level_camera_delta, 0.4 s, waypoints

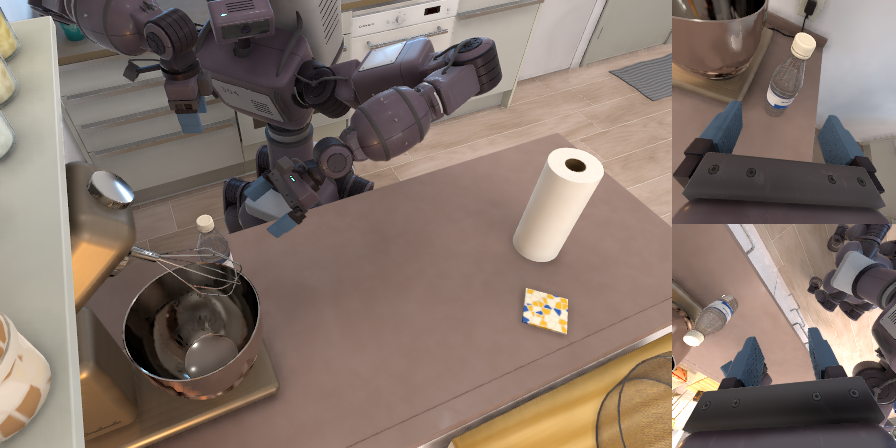R -287 563 788, 0 100 1, -6 -1 100, 56. L -144 686 642, -79 45 -42, -52 -11 85, 94. Camera 1783, 0 75 66, 100 0 0

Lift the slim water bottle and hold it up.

R523494469500522500500 L483549488484522509500
